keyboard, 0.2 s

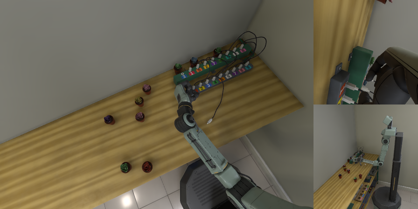R 113 764 398, 67 41 62, -69 2 72, 15, tips 22 33 129, 23 80 131, 8 53 85, -14 48 77. Base. Camera 840, -10 92 37, 99 11 0

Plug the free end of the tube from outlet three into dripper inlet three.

> r25 s15 k5 j5 x1 middle 1 -1 1
